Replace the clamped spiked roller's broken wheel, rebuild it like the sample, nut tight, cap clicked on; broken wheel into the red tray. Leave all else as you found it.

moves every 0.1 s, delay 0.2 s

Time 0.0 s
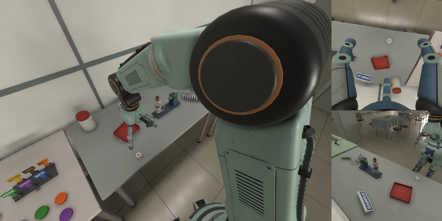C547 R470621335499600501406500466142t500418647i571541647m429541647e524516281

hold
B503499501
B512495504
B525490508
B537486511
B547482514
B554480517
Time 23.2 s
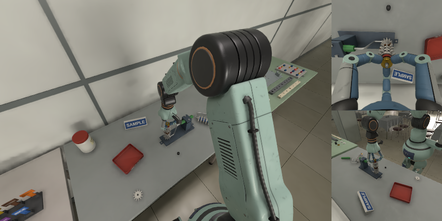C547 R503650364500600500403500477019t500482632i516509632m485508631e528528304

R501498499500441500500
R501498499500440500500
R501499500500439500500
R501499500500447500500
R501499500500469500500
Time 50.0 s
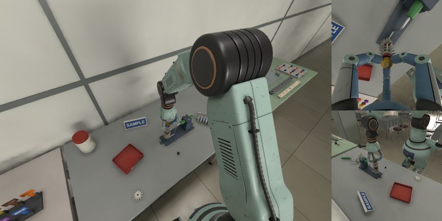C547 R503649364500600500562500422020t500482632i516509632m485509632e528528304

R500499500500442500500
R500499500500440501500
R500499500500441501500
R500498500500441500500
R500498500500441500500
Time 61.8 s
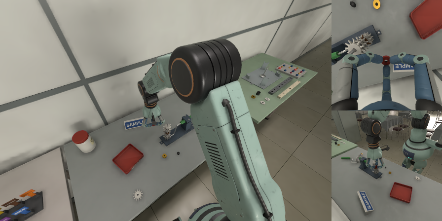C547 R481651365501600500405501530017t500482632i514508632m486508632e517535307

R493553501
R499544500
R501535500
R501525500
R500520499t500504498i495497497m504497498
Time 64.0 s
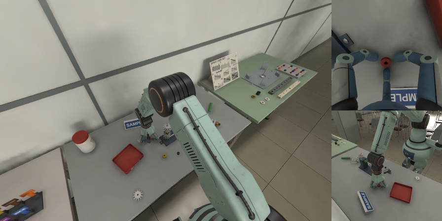C547 R474688365500600500405500530038t500472632i523513632m477513632e505559320

Rt500504499i495497498
Rt500495503i504503503m495503503
Rt500493504
Rt500492504
Rt500494503i503502502m497502502
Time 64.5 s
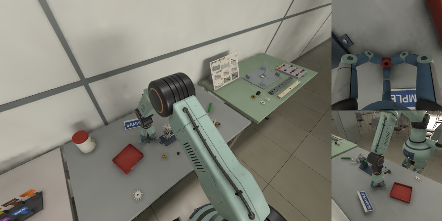C547 R474689365500600500405500530024t500480630i517510629m483510629e505559320

R501501500t500495503i503501502m497502502
R501498499
R501494499t500496502
R500485500m499500500
R500476500t500496499i505503500m496502500
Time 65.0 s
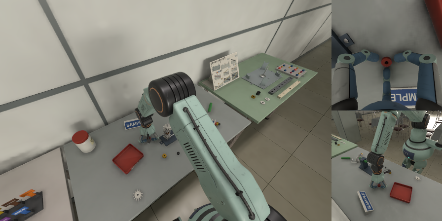C547 R474688365500600500405500530037t500473633i523513633m477513633e506558320

R500469500m495503501
R500461500500498500500
R500454500499497500500t500499500
R502448500499496500500
R508448500500496500500
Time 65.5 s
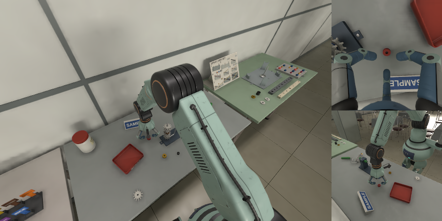C547 R474674365500600501404500529048t500467633i527516633m472516634e509549315

R516451499500497500500
R527458499499497500500
R537465499499496500500
R545475499500496499500
R548485498500497499500
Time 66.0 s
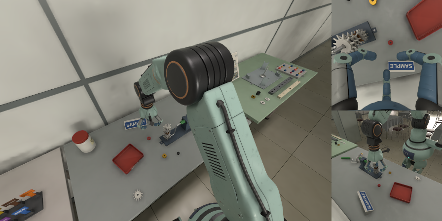C547 R481648365499600500403499523049t500467634i528516633m472516634e518533306

R539496499499497500500
R528504500499497500500
R514507500500498499500
R505507499500499499500
R500512499
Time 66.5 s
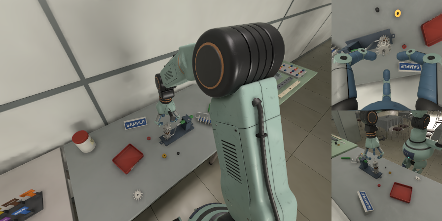C547 R502641364499600500401499516049t500467634i528516633m472516634e529526301

R500519500
R500523501
R500523500
R500516500
R500509499
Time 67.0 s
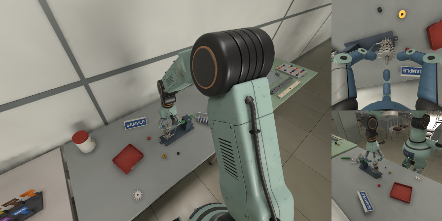C547 R503649364500600500401500515049t500467634i528516633m472516634e528529304

R500504500
hold
hold
Rt500505499i496498499m504498498
hold
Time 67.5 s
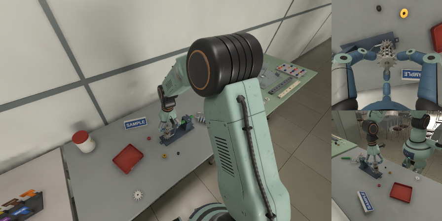C547 R503654364500600500401500515049t500467634i528516633m472516634e527531307

hold
Ri496497500m504497500
Ri496498500m504498500
Rt500506500i496498500m504498500
Ri500501500m500501500
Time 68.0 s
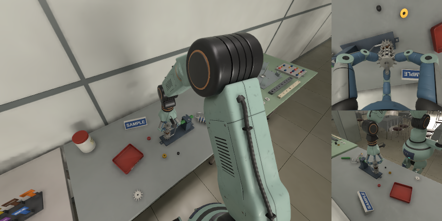C547 R503654364500600500401500515039t500472633i524513633m476514633e527531307

R500500500t500500499i498499499m501499499
Rt500501498i495497497m504497497
Ri494496497m506495497
Rt500502499m505497498
Rt500503499m505497498
Rt500504499i494497498m506497498
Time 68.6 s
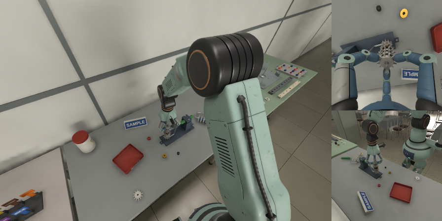C547 R503654364500600500401500515035t500474632i522512632m478512632e527531307

Rt500504498i493496497m507497497
Rt500505498m508496497
R500500500i492496496
R500497500
R500493500
R500487500
R500482500
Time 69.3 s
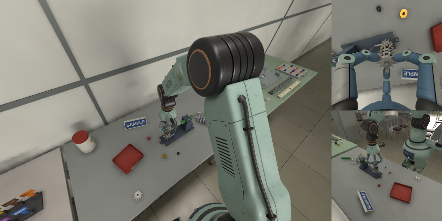C547 R503653364500600500401500515034t500474632i522512632m478512632e527530306

R500478500
R499476500500499500500
R497480497500498500500
R492486492500497500500
R482500480500496500500
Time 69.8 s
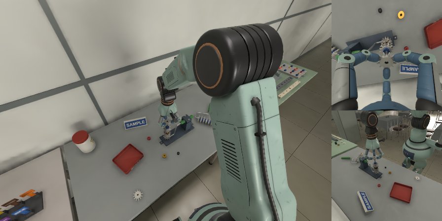C547 R503642364500600500401500514034t500474632i522512632m478512632e529526302

R472513470500495500500
R469529467500495500500
R472541470500495500500
R478549476500495500500
R483555480499495500500
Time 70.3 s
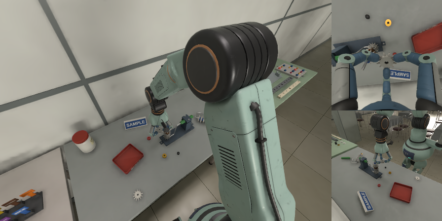C547 R491649351500600500400500506034t500474632i522512632m478512632e525525298

R488555486499495500500
R493551492500496501500
R496541496501497501500
R499532498500497501500
R500524499
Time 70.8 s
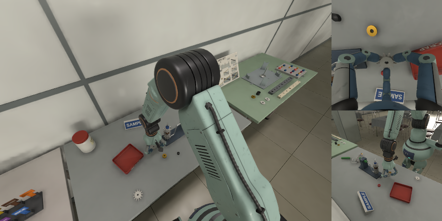C547 R484677343500600500400500498034t500474632i522512632m478512632e512538307

R501518500
R500513500
R500507500t500506497
R500503500t500503498i495498497m505498497
Rt500498500i501501500m499501500
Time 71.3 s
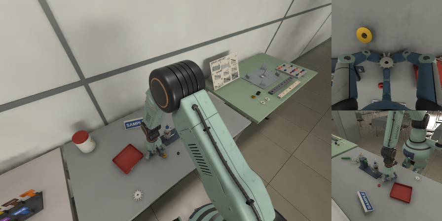C547 R484688342500600500400500496034t500474632i522512632m479512632e508547313

Rt500494501i505504501m494503501
Rt500494501i506504501m494504501
Rt500495500i507504501m493504501
Ri504502500
Rt500499500m497502501
hold
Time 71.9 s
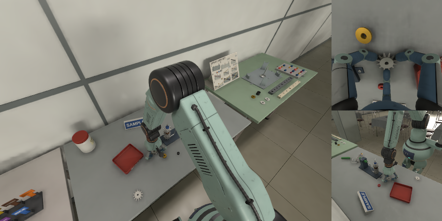C547 R484688342500600500400499496046t500469632i527515632m474515632e508547313

hold
R500497500t500501500i500500501
R500492500i499500500
R500485500m500500501
R500478500m501499500
R501468501500503499500
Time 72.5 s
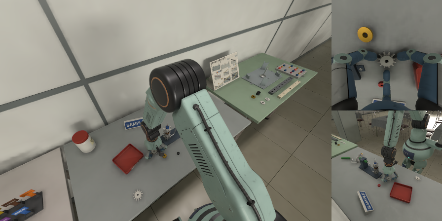C547 R484686342500600500400500496049t500468632i528516633m471517633e508546312

R502459502500506499500t500504500i495497500m505497499
R506450507500508500500
R510443512500509500500m505498499
R516444518500509500500t500503500i496498500m504498500
R522447524500510500500t500503499i498499499m502499499
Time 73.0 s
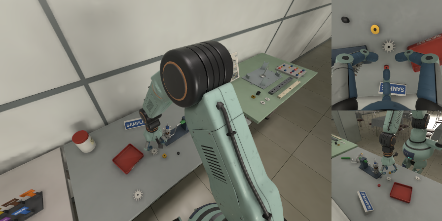C547 R486664344500600500400500505040t500472632i524514632m475514632e515533304

R528457530499510500500t500505499i496497498m504498498
R531467535499510500500t500501500i499499500m501499500
R526485530500508499500t500501500i496498499m504498499
R519499522500507499500t500499501i500500501m500500501
R511506513500506499500t500502499i497498499m503498499
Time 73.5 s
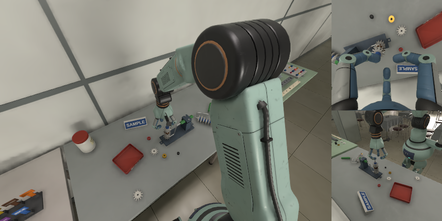C547 R499641359499600500403499523032t500476632i520512631m479512631e528524298

R504509505501504500500t500500501i502501501m499501501
R501517501501502500500
R500524500
R500526500
R500525499
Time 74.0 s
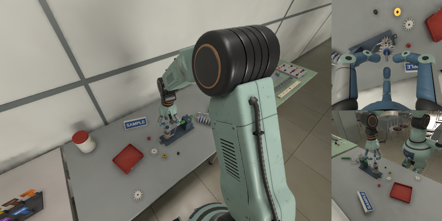C547 R503646364500600500405500530031t500476633i520512632m480512632e529527303

R500519499
R500511500t500506500i496498501m504497501
R500504500
Ri496498500m504497500
Rt500504500i495497500m505497500
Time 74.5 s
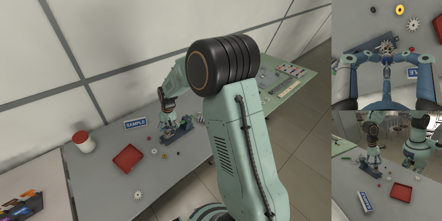C547 R503656364500600500405500530028t500479633i519511633m481511633e527531308

Ri495497500m505497500
Rt500504500i500500499m501500500
Rt500500499i497498498m503499498
Rt500502497i494496495m506497495
Rt500504497i490494494m509494494
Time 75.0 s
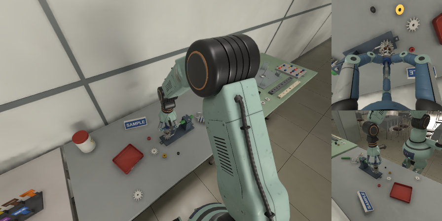C547 R503656364500600500405500530020t500484633i517510634m484509634e527532308

Rt500505497i489494493m510494493
hold
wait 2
R500500500
Ri489495493
hold
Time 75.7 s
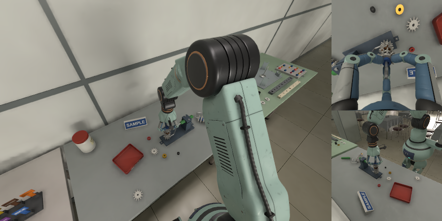C547 R503656364500600500405500530019t500484632i517509634m484509633e527532308

R501500500
Rt500504498
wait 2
Rt500503498i491496495m508496495
Rt500501499i497499498m503499498
Rt500499500i501501500m499501500
Rt500497500i503502500m497502500
Rt500495500i505502500m495502500
Rt500493501m495503500
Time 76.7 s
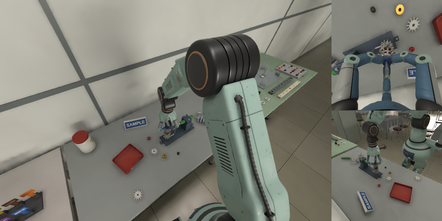C547 R503656364500600500405500530021t500483632i518510634m484509633e527532308

Ri502501499
Rt500497500
Rm500500499
hold
Ri499500500
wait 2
R500499500
Rt500505500i496498500m504498500
R500499500
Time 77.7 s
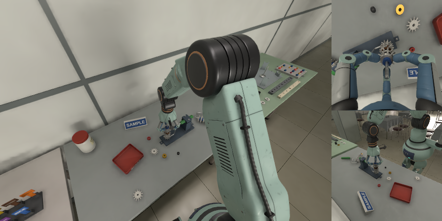C547 R503656364500600500405500530032t500476632i521512633m479512632e527532308

Ri496497500m504498500
Rt500503500i496497500m504497500
Rt500503500i496497500m504497500
Rt500503500i495498500m504497500
Rt500504500i499500500m504498500
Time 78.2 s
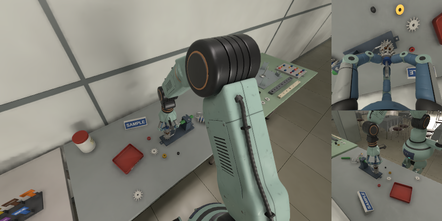C547 R503656364500600500405500530021t500481632i516509633m484509632e527531307

Rt500499500i498499499m501500500
Rt500501498i495497496m504498497
Rt500503497i493496495m506497495
hold
Ri494497497m505497497
hold
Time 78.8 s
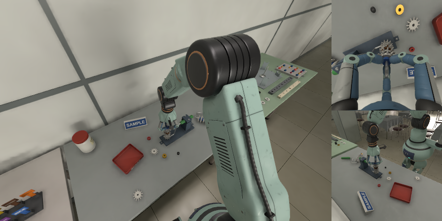C547 R503656364500600500405500530015t500483632i514507632m487507632e527531307

Rt500502499
hold
R500499500
R500496500i495497497
R500491500
R500485500
R501480500
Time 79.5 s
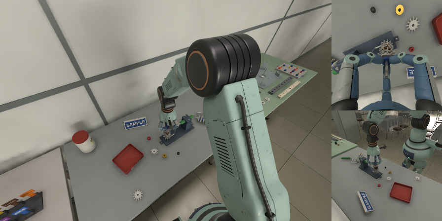C547 R503655364500600500405500530015t500484632i513507632m487507632e527531307

R500474500
R501472500
R504477499
R510488496
R523503490m504498497
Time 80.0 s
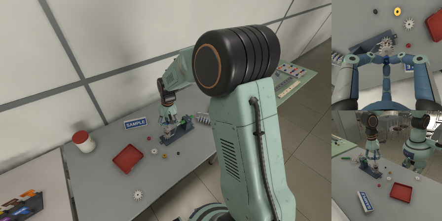C547 R503644364500600500405500530014t500484632i513507632m488507632e529526301

R537516485
R542531482
R540541483
R535548486t500503498i495496496m505497497
R528552488t500504498i494496496m506497496
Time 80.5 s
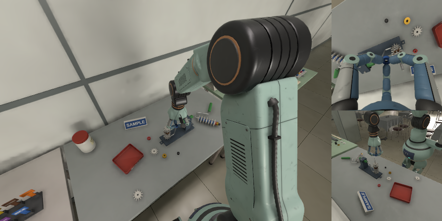C547 R517648358499600500405499530014t500483632i513507632m488507632e535523299

R520552491t500505497i493495495
R514548494
R508540497
R504533498
R501525499
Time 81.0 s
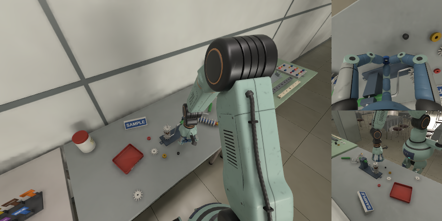C547 R531675352500600500405500530014t500483632i513507632m488506632e537534314

R500519500t500503498i496496497m504498497
R500512500
R500507500t500502499i497497498m503498498
Rt500501500i499500500m501499500
Rt500499501i500502501m500500501
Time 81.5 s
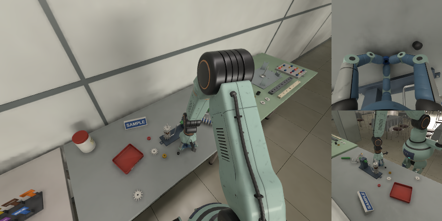C547 R532687352500600500405500530014t500483632i513506632m487507631e536543321

Rt500497501i502503501m497501501
Rt500495501i504504501m495502501
R500502500t500492501i508506500m492505501
Rt500495500
hold
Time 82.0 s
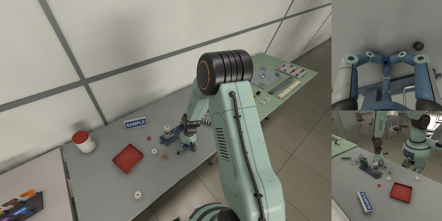C547 R532688352500600500405500530020t500480632i515508632m485508632e536544322

Ri501501500m499501500
hold
Rt500501500
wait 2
R500496500
R500492500
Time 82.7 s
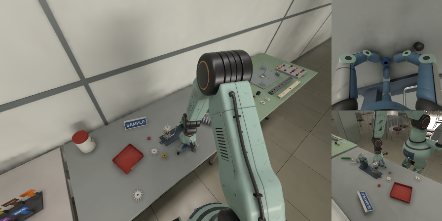C547 R532688352500600500405500530032t500476632i521512632m479512632e536544322

R500485500
R500478500t500493500i505503500m494504500
R499468500500503500500t500491502i507504502m492505502
R496458502500506500500
R490449504499508500500
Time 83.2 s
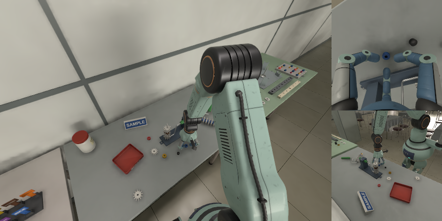C547 R532680352500600500405500531038t500473632i523514632m477513632e537539318

R484442507499510500500t500499500m499501500
R476444510500510500500
R468448514500510500500
R459457517499510500500
R455468519499510500500
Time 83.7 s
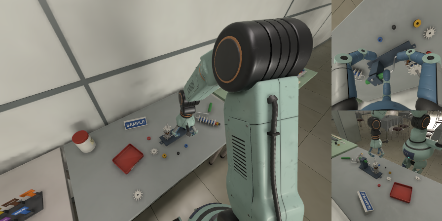C547 R523651356500600501411500546049t500467634i528516634m472517634e537524301

R461485517500509500500
R469498513500507500500
R483506507500505500500
R494510503500504501500
R499519501
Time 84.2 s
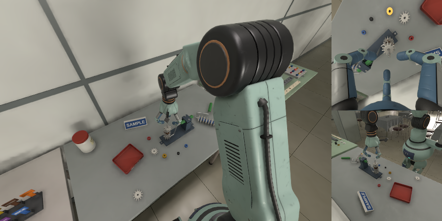C547 R504641363501600500420501560049t500467634i528516634m472517634e530524300

R500528500500501500500
R500532500
R500530500
R500522500
R500513500t500505499i497498499m504497499
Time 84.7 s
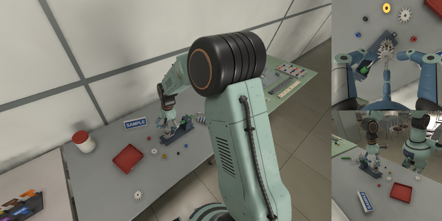C547 R503653364500600499422501563049t500467634i528516634m472517634e527530306

hold
R500501499i497498499
Ri495497499m505497499
Rt500507500m505497500
Ri495497500
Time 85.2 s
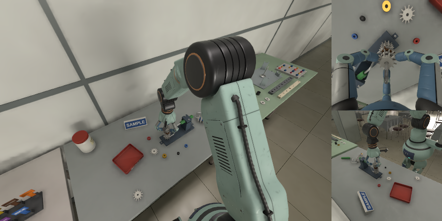C547 R503658364500600500422500563041t500472633i525514633m475514633e526533309

Rt500501499i498499499m502499499
Rt500502497i495497497m505497496
hold
hold
Rt500504499i495497498m505497498
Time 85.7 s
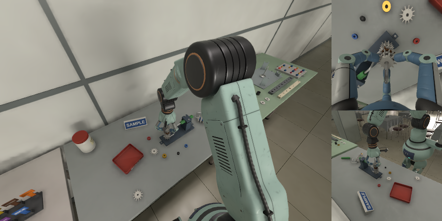C547 R503658364500600500422500562035t500474632i522513632m478513632e526533309

hold
Rt500505498i494497497m506496497
R500500500t500506498i493496497m507496497
R500496500
R500490500
R500482501
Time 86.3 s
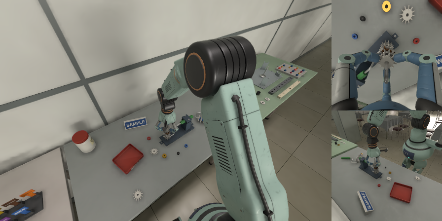C547 R503658364500600500422500562034t500474632i522512632m478512632e526533309

R500476500
R500470500t500506497i492495496m508495496
R499468501
R494472505
R486479510
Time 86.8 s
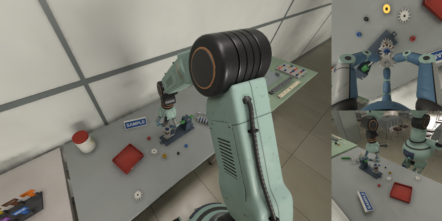C547 R503648364500600500422500562034t500475633i522513632m479513632e528528303

R474494519500499500500
R464511527
R462530528
R467543525
R474554519
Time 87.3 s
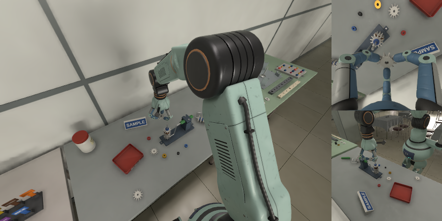C547 R493641372500600500421500562034t500475633i522512633m479512633e524531306

R481559513
R489558508
R494555505501499501500
R497546503
R499534501
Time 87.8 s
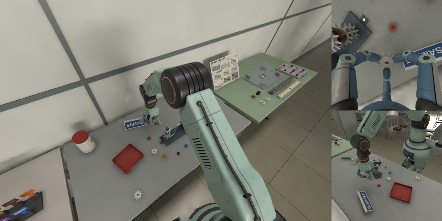C547 R480668380501600499421501562034t500475633i522512633m479512633e513553320

R500526500
R500519500
R500513500
R501508500
Rt500503498i495497497m505497497
